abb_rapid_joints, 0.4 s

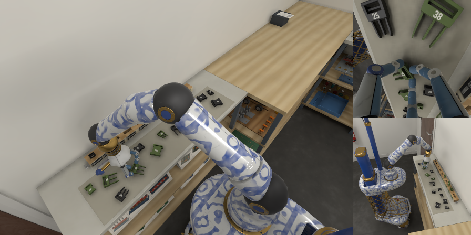R joints -12 47 15 89 -16 57 61, 507 167 23, -15 -12 -98, 88 -47 -7, 26, tips 0 -28 147, 2 1 143, -28 17 147. Torso joints 508. Base. Camera 101 283 793, 45 -45 -77, -73 -69 -2
MoveAbsJ [-12.0,47.0,14.7,89.0,-16.4,56.8,61.4], vmax, fine, tool0;
g_MoveTo 26.3;
Set_thumb [0.0,-28.4,147.4];
Set_index [1.6,1.0,142.8];
Set_middle [-28.3,17.2,147.4];
Set_torso [507.8];
Set_base [0.0,0.0,0.0];

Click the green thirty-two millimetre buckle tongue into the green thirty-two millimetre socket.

MoveAbsJ [-6.1,29.6,8.6,111.1,-20.1,31.9,65.7], vmax, fine, tool0;
g_MoveTo 11.3;
Set_thumb [0.0,-23.1,145.8];
Set_index [1.4,1.0,142.0];
Set_middle [-23.3,10.9,145.5];
